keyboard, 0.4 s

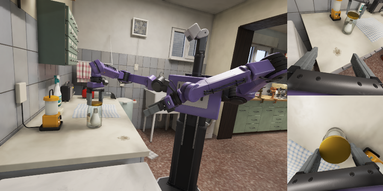R -274 218 857, -1 100 1, -46 0 -89, 81. L 44 186 671, -82 53 21, 25 1 97, 94. Camera 373, 2 17 98, 100 -9 0

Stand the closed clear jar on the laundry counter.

R> d1 z13
